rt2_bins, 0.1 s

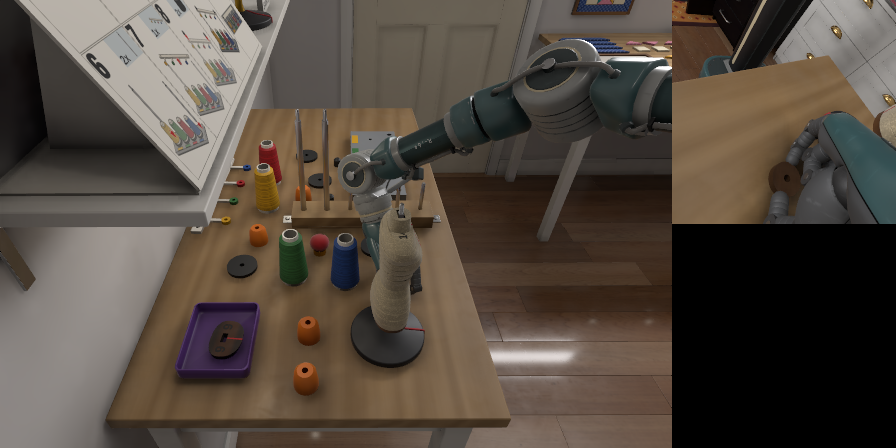R 457 -420 -5, 0 -2 -100, -61 79 -1, 16, tips 17 26 106, 17 68 107, 6 45 64, -10 41 58, -22 41 52. Base. Camera 475 139 591, 13 -76 -63, -99 -16 -1

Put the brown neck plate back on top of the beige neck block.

0 128 128 129 128 128 128 254 128 128 128 128 128 128 128 128 128 128 128 128 128 128 128 128 128 128
